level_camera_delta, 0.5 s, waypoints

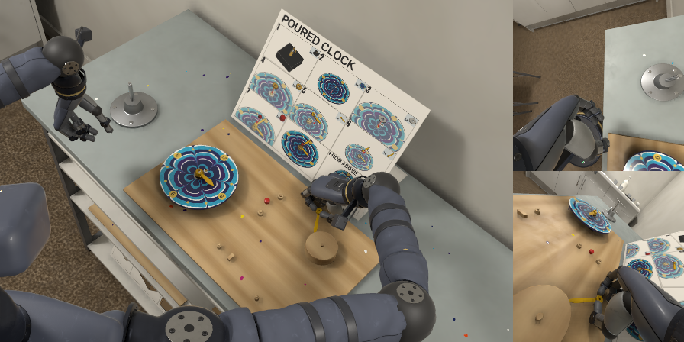R 211 1107 706, -2 100 3, -73 -4 68, 3, tips 18 33 106, 18 59 108, 6 43 68, -10 40 61, -21 40 54. L -277 965 805, 57 82 -8, 81 -58 -11, 32, tips 15 -23 124, 24 -70 125, 6 -70 125, -10 -41 66, -22 -39 60. Base. Camera 1112, 5 80 59, 100 -6 0

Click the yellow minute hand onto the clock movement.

R501494502500500500497t500503498i501495498m500501496r500501497l500501498 L500500500500500500499t500500500i500500500m500500500r500500499l501500499
